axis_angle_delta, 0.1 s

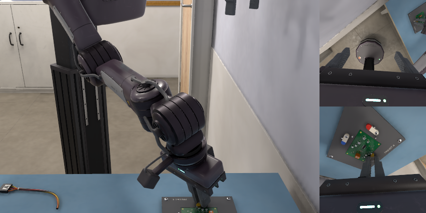R 603 -280 846, 5 34 -94, -99 15 0, 8. L 523 -8 1172, 0 0 -100, 0 -100 0, 110. Camera 861 -734 1275, -57 71 -41, 78 62 0

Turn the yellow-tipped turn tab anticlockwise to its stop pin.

right position: 0.1 0.0 0.0; rotation: 0.01 0.01 1.00 9.0; gripper: 0.0
left position: 0.0 0.0 0.0; rotation: -0.65 -0.75 -0.15 0.1
